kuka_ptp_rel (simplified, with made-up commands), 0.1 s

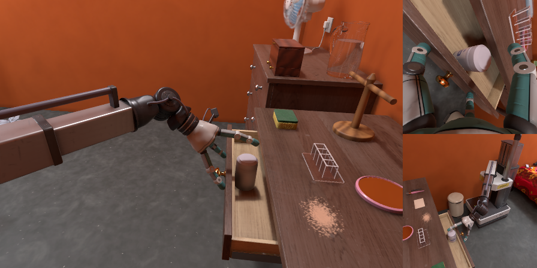R joints -49 145 145 -43 -60 122, 715 555 -23, 77 0 -63, 32 -87 39, 142, tips 0 -83 146, 71 41 147, -73 42 146. Torso joints 413. Camera 678 -44 388, -8 87 -48, 99 10 2

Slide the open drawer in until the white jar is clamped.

PTP_REL {A1 0.04, A2 0.2, A3 0.1, A4 -0.03, A5 0.06, A6 -0.01}
GRIP(135.0)
